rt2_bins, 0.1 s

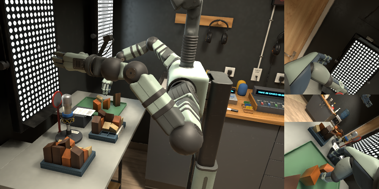R 497 -318 126, 7 11 -99, 13 99 12, 51, tips 12 8 105, 20 71 105, 5 71 105, -8 34 55. L 473 309 514, 45 -89 -9, -89 -44 -3, 81, tips 13 10 103, 18 -89 104, 3 -89 105, -11 -90 102. Base. Camera 174 1060 710, 6 -92 -38, -99 -10 7

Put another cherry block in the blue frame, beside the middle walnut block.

0 128 126 123 128 131 129 94 128 128 128 128 128 128 128 128 128 128 128 128 128 128 128 128 128 128 0 128 128 128 128 128 128 128 128 128 128 128 128 128 128 128
